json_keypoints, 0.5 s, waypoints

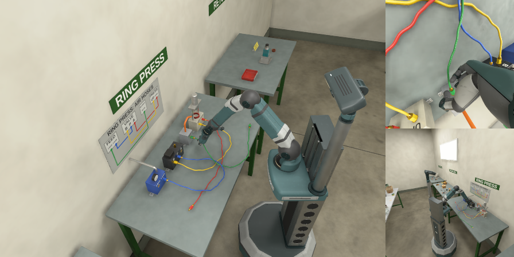R 541 -344 84, 27 -80 -53, 39 59 -70, 15, tips 17 26 106, 17 68 108, 7 44 73. Base. Camera 453 1008 1473, 7 -71 -70, -100 -4 -7
{"arm": {"points": [507.8, -247.8, 147.3, 533.9, -354.6, 96.2, 547.5, -333.8, 71.6], "thumb": [17.3, 25.8, 106.4], "index": [17.2, 68.0, 107.5], "middle": [6.5, 43.6, 73.0]}, "base": [0.0, 0.0, 0.000]}

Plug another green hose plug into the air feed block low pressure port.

{"arm": {"points": [410.4, -307.4, 175.0, 394.0, -412.6, 116.9, 421.3, -401.0, 98.6], "thumb": [17.2, 26.0, 106.3], "index": [17.3, 67.7, 107.5], "middle": [6.6, 43.9, 73.3]}}
